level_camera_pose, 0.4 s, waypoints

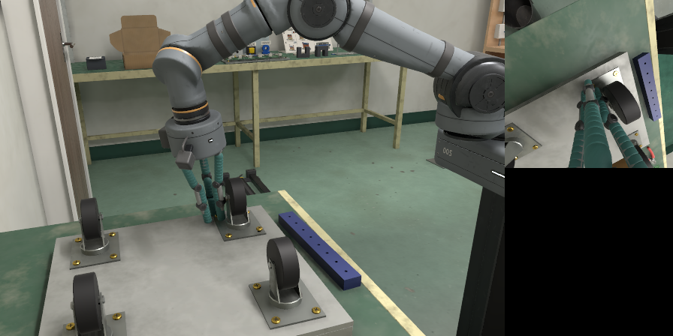R -84 389 775, 13 99 9, 80 -16 58, 15. Base. Camera 1215, -1 36 93, 100 2 0
R479597444513599509580484558015 B500500500

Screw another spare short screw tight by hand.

R479597444514599508587484547000 B500499500
